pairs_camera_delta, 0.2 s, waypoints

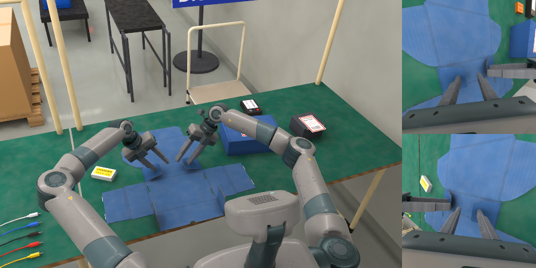R -71 108 1479, -55 74 39, 77 26 58, 50. L -168 126 1450, 48 55 69, 81 -57 -11, 50. Base. Camera 1077, 4 -77 -64

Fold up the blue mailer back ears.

R: position x=-1 y=+3 z=+3 rotation rx=-0.3 ry=-0.6 rz=+0.7 grip=+1 | L: position x=+0 y=+3 z=+3 rotation rx=+0.2 ry=+0.7 rz=-0.8 grip=+1 | base forward=+0 left=+0 turn_left=+0.0
